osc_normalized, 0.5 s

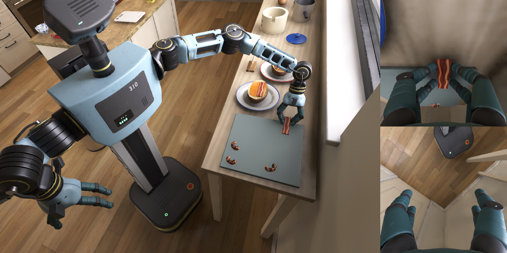R 275 -298 268, 0 0 -100, 48 88 0, 112, tips 19 -66 131, 19 66 131, -19 66 131, -19 -66 131. L 514 473 26, 13 -35 -93, 94 35 0, 24, tips 19 20 131, 19 -20 131, -19 -20 131, -19 20 131. Base. Camera 647 -202 788, -48 40 -78, 75 65 -12

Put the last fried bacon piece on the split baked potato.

[0.000, 0.000, 0.000, 0.000, 0.000, 0.000, -1.00, 0.000, 0.000, 0.000, 0.000, 0.000, 0.000, 0.000, 0.000, 0.000, 0.000, 0.000, 0.000, 0.005, -0.011, 0.063, 0.000, 0.000, 0.000, 0.65, 0.000, 0.000, 0.000, 0.000, 0.006, 0.001, 0.000, 0.007, 0.000, 0.000, -0.007, 0.000, 0.000, 0.000, 0.000]
